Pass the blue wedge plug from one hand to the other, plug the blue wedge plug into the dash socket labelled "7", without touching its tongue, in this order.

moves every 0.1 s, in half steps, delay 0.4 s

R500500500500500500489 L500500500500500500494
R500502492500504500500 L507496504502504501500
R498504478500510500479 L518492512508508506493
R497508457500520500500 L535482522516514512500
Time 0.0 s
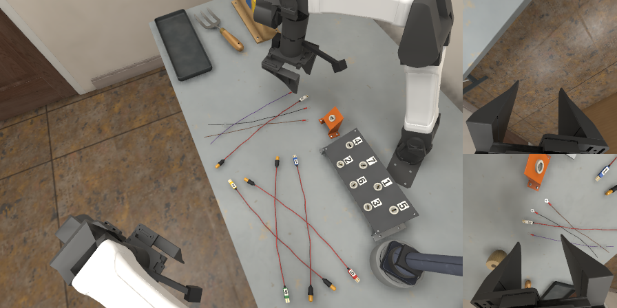C563 R533659381503600498446499416075 L452661257501600500446501416075

R493512436502532499489 L553468536526522520494
R492518413502546499500 L571454550536532526500
R491524395502558499489 L590448559543540530493
R492530382503564497500 L605446563550546532500
R493534378503566497500 L612448564554550531494
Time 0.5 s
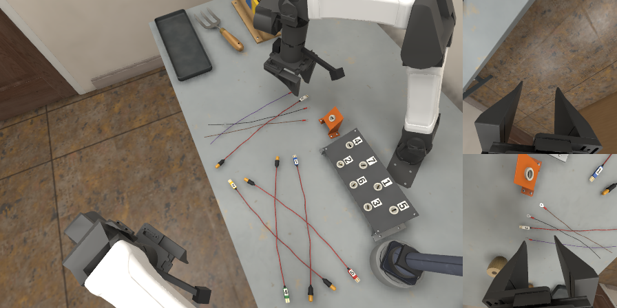C563 R532662375504600497438500421042 L457659260497600506441503420056

R495534388503562497500 L614448565557552528500
R499526407503552497500 L618448562557554527493
R498518430503540497500 L621446561558554524500
R500512454502526499500 L621444561559556522494
R501506473502516499500 L622442563560556517500
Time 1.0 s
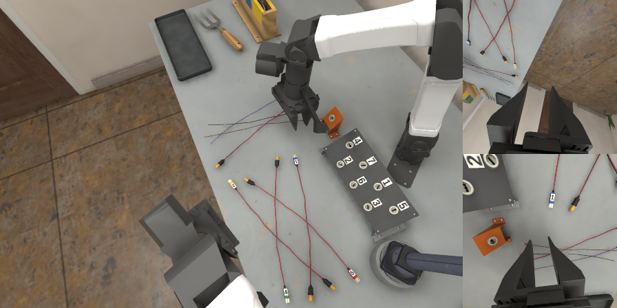C563 R530670349505600497408504462030 L480646276482585549414511450043

L619444560558556516500
R501498496 L611450552553550513500
L597454541546544511500
R501498498501500502500 L575466528535534505500
L552478517524524504500
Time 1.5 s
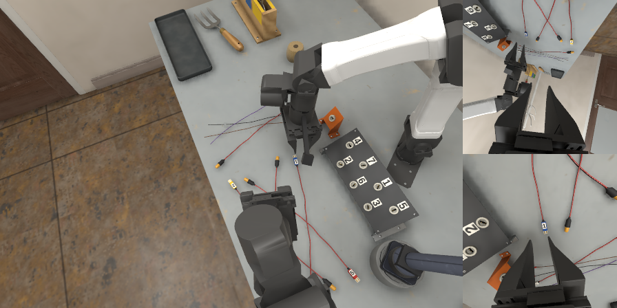C563 R530674336507600497401507487030 L509632292501547588400506498030

L532490510513514503500
hold
hold
hold
R499510498502500501497
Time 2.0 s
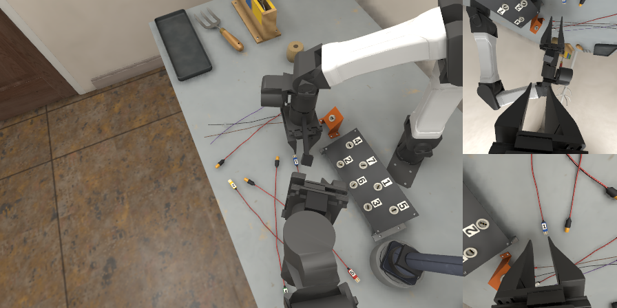C563 R530674336507600497401507487030 L527623300525520595404496527030

R499526496502500499494
R497540495504498501500
R494548493505498503500
R496550493504498501500
R498544494502498499500
R501534498
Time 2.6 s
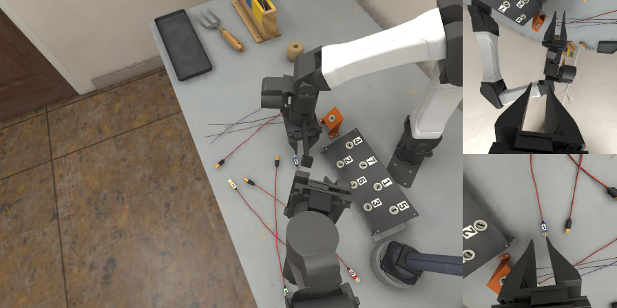C563 R529676336507600498401506487024 L528623301526519595404495528030

R502522499502500499500
hold
R504510499
hold
R504508501
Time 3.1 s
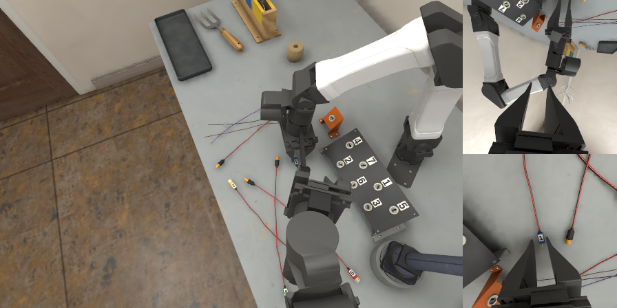C563 R528685334504600500401504485024 L528623301526519595404495528030

hold
R498506501
R492504502502498499500
R490504503
R490502503
R494502502
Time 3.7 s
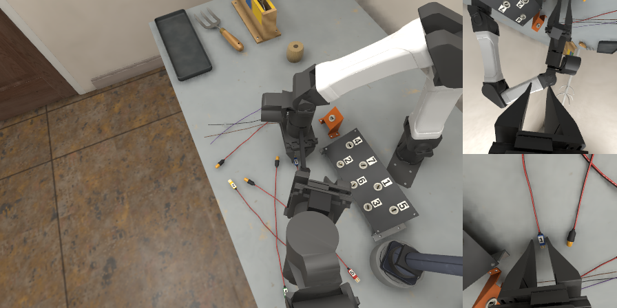C563 R528685334503600501401504485024 L528623301526519595404495528030

R498500501500500500497
R498500501500500500496
R498500501500500500497
hold
R498502501500500500497
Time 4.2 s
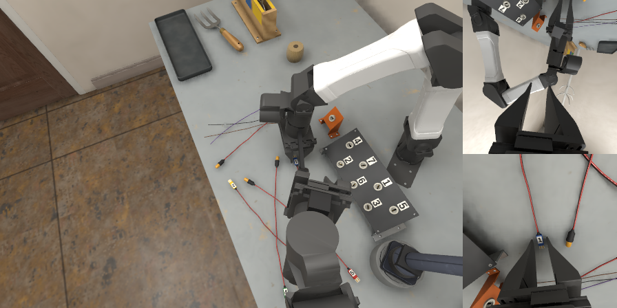C563 R527686335504600501401504485023 L528623301526519595404495528030

hold
R498500499500500500497
hold
R498500501500500500497
hold
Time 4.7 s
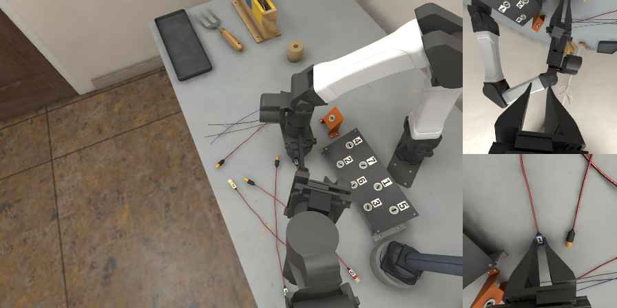C563 R527686335504600501401504486015 L528623301526519595404495528030

hold
R496488501501500502500
R496474501 L505506503
R498456501495504503500 L505516511500500500500
R502440501486508504500 L506528523498500499500
R510426499472514503500 L511544543
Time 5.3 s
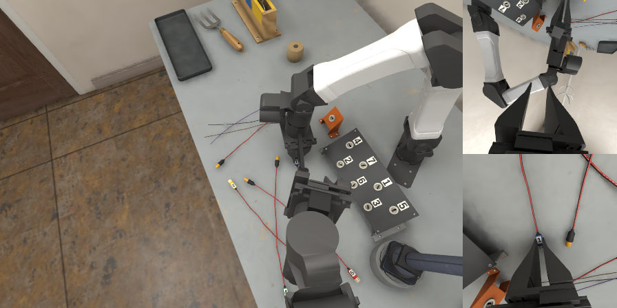C563 R527686335504600501401504485010 L528623301526519595404495528030

R518416497457522503500 L516552560
R529416492443530504500 L519560572
R534418489434536507500 L520562575500498500500
R532426489437536510500 L520556575
R525436493445532512500 L518548570502500499500
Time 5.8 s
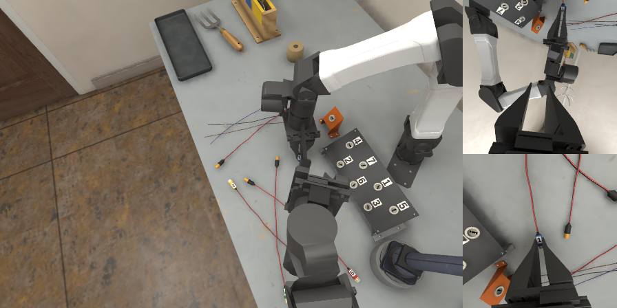C563 R529677335504600491401504490010 L529626305526519595404495528030

R518452497460524513500 L514534554
R514466496474516511500 L510518539
R510480497487510505500 L506504523
R505490497 L504496515
hold
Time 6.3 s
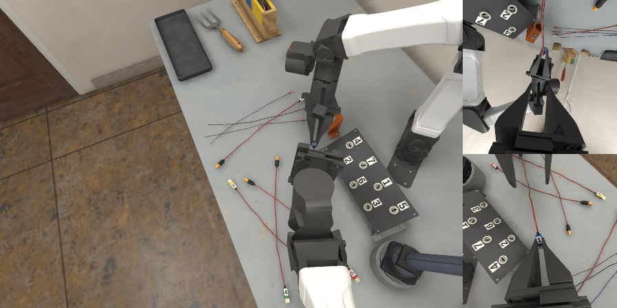C563 R536659333490583445402500518010 L533640322526519595404495527030

hold
hold
L504504507502498499497
L506516509
L511520512504498499500
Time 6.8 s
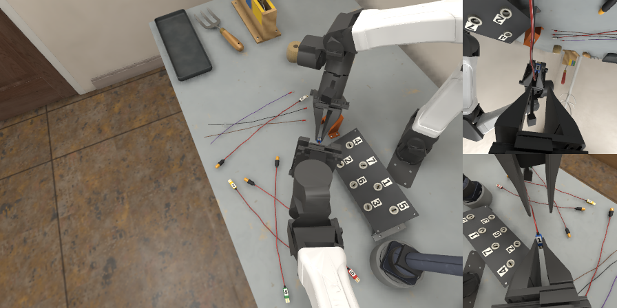C563 R537655333482576438403499525010 L534643327526519595404495528030

L516524514506498500497
L517528518506496500500
L515530517
L510526514502498499500
L507520511
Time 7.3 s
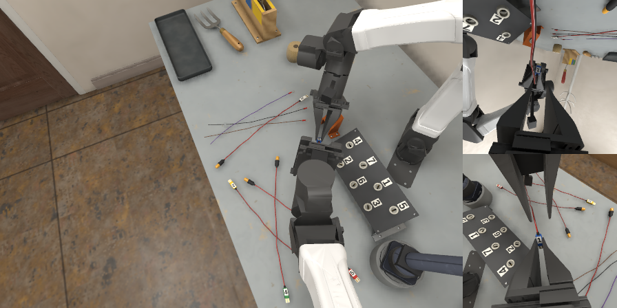C563 R537655333482576438403499526010 L536645329525516595404494526024

L505510511502500499500
L505502511501500498500
hold
L502494508
hold
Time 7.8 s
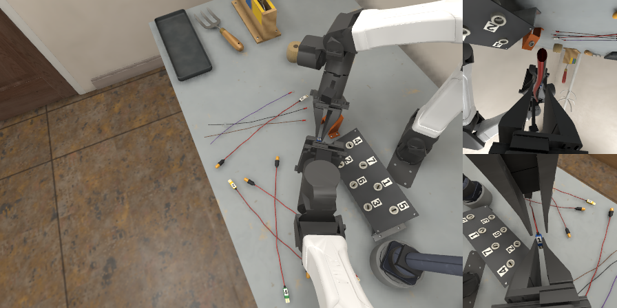C563 R537655333482576438403499526010 L538649332524513596403493525024

hold
L502496506
L497498505502500499494
hold
L501498504502500499494
hold
L497498503500498500496
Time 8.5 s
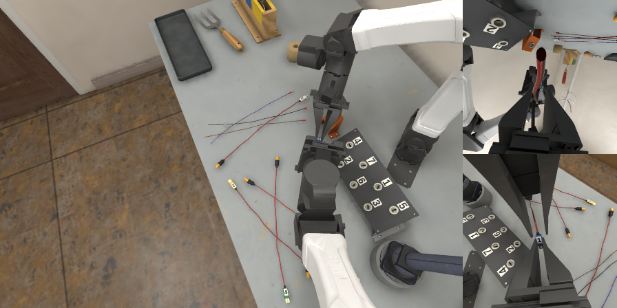C563 R537655333482576438403499526010 L538650333524513596403494525024

hold
L497498503500498500497
hold
hold
R503496497498500501530
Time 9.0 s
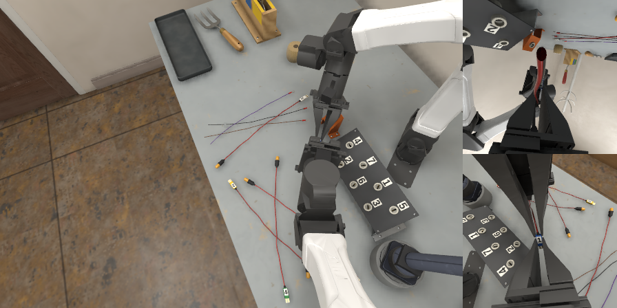C563 R537655333482576438403499526010 L538650333524513596403494525010

hold
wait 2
R502494501
R501490512500500500500
R500478525502500501500 L501496502500500500500
R499462537510500508500 L507492502499502498500
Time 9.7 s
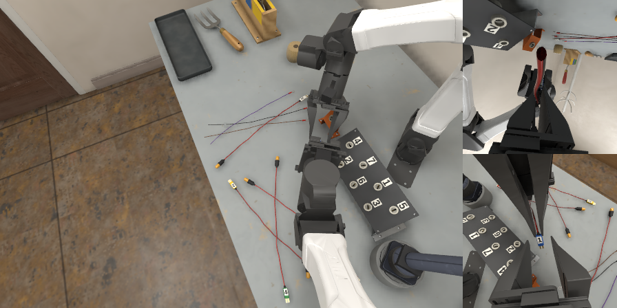C563 R537655333482576437403499526040 L538650333524513596403494525010

R500456546516502512500 L516492500492504494500
R498454548523502517500 L528496495482506488500
R496458547525502518500 L546500486468510479500
R491466537523502517500 L564506477452512473500
R493478527518502512500 L572506469440510470500
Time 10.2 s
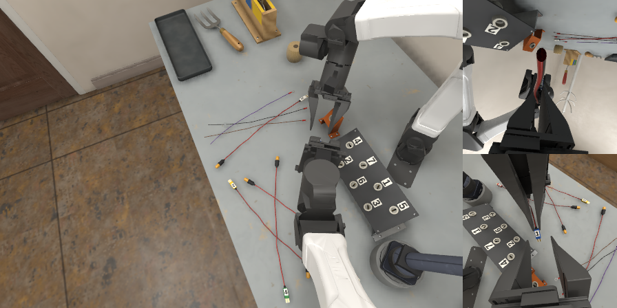C563 R537650338480578440403495526040 L539650333525514596404495526010

R495488514510502508500 L573506462436508469500
L566512466443504473500
L555524473454502481500
L542532481466502490500
L529532492
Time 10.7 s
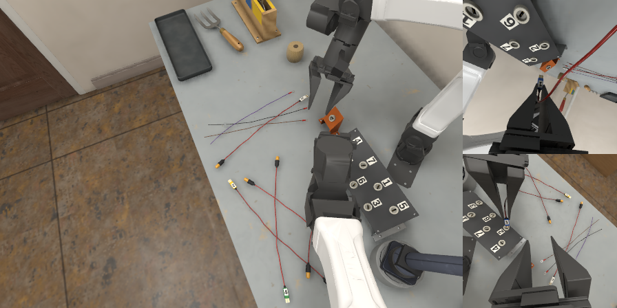C563 R536644346470583453405481526040 L552653327537543582407525529010

L518524499493500498500
L513514503
L507512502
L504514501
hold
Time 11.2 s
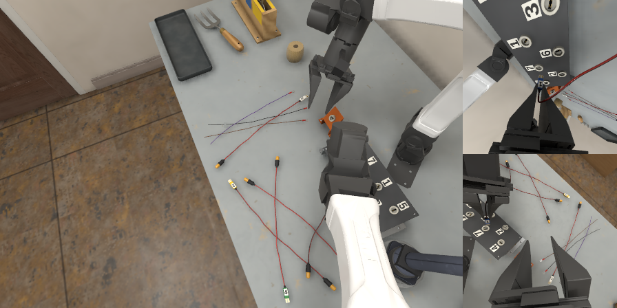C563 R535644346470583453405480526040 L562659322544560567412542521010

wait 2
L502514499
L504516499
L506516498
L508516498498500499500
L508518500
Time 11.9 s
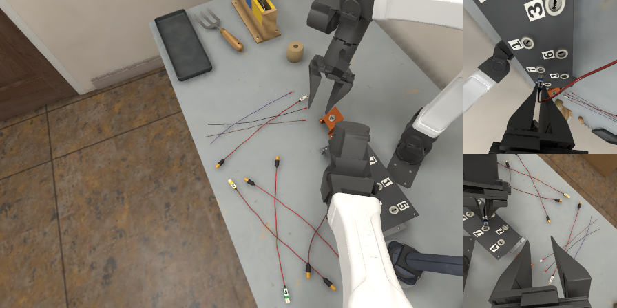C563 R535644346470583453405480526040 L563659323544559568412543521010

L508520498
L508518498
L506516498
L504514501
hold
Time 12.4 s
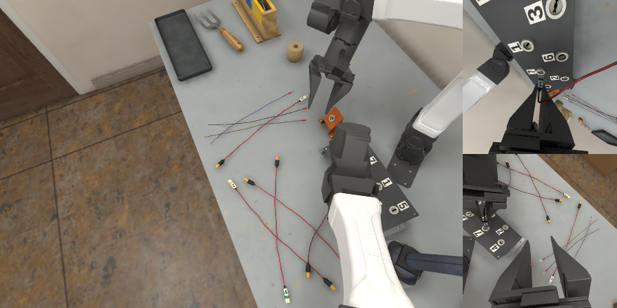C563 R535644346470583453405480526040 L564660323545559567412543521010

L504512499
hold
hold
hold
L503506503
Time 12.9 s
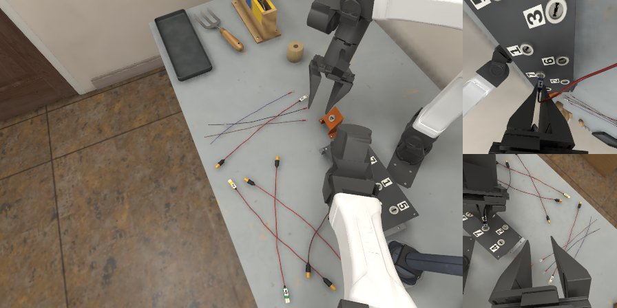C563 R535644346470583453405480526040 L565661323545559567412543521010

L504502507500500500500
L506502509
L506502509
L505506505499500498500
L506518498496500499500
L511542485488502501500
L513568470480504503500
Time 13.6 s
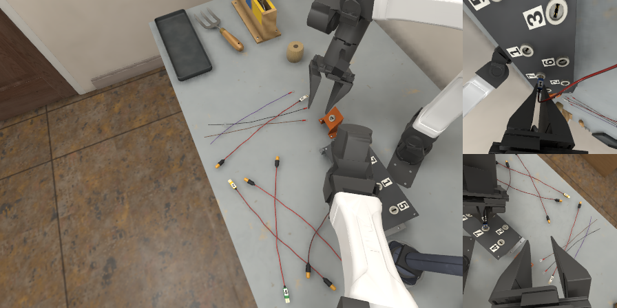C563 R535644346470583453405480526040 L565662323545559567412543521010

L515582461474504505500
L514594451469506506500
L516612434461508508500
L516628417453510510500
L516638409449510511500
L515640407
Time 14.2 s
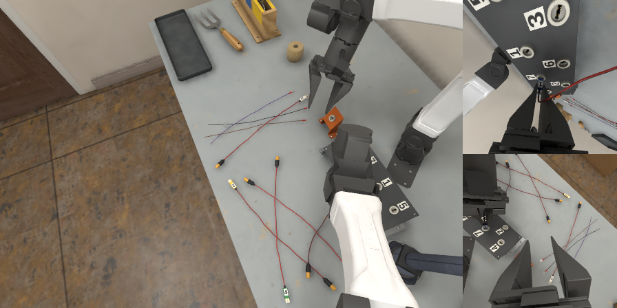C563 R535644346470583453405480526040 L566663323546559566413545520010

L512628418454508512500
L508604434461506510500
L504568462477504506500
L502530491493500504500
L500504506502498501500
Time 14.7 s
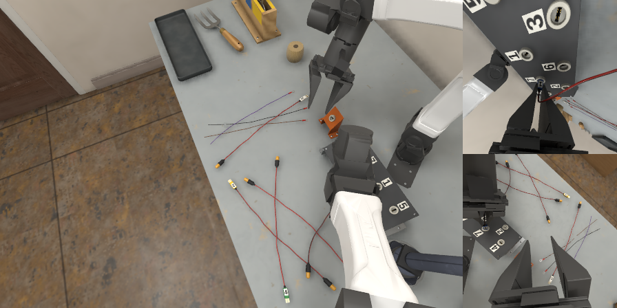C563 R535644346470583453405480526040 L567664323546559566413545521010

L498484517510496499500
L499478519
L500482516
L502496508504498499500
L502510499500500500500
L501512498498500501500
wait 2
L501512498499500502535
hold
L501512498498500501500
hold
L499508498
L496496501500500500500
L493480504501500498500
L486466504
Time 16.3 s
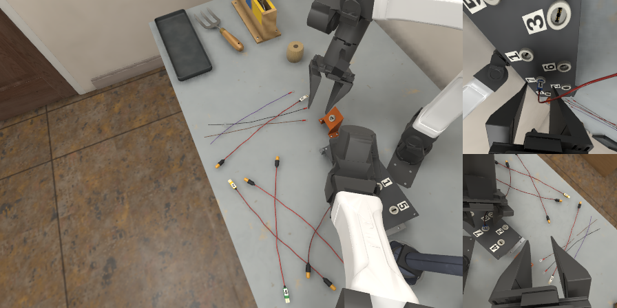C563 R535644346470583453405480526040 L567664324545559567413544520045

L478450504504500499500
L472434503
L469424502
L473424501
L477434500
L483450498
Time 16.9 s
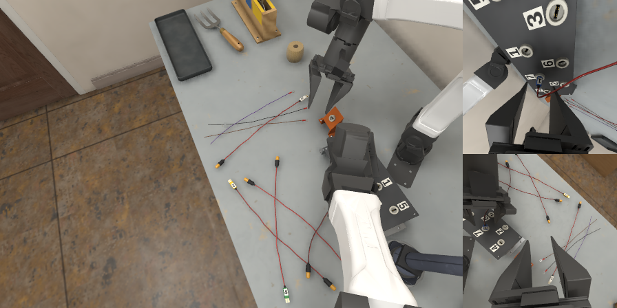C563 R535644346470583453405480526040 L564662323545560566413545519045

L487462499
L492472500
hold
hold
hold
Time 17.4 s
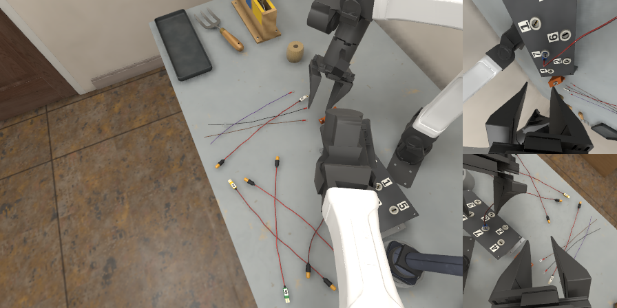C563 R535644346470583453405480526040 L558649324545559567413544520045

hold
hold
hold
hold
hold
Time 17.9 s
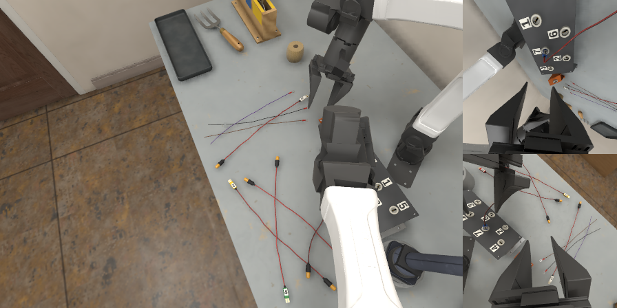C563 R535644346470583453405480526040 L557647324545559567413544520045

hold
hold
hold
hold
hold
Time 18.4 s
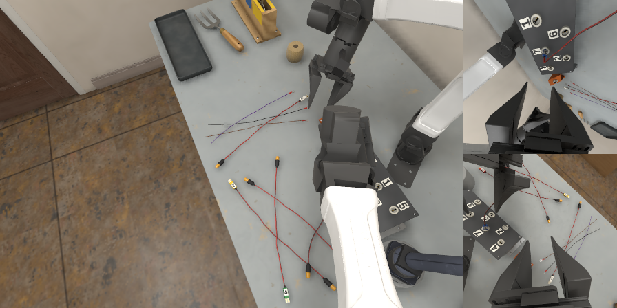C563 R535644346470583453405480526040 L557647324545559567413544520045

done
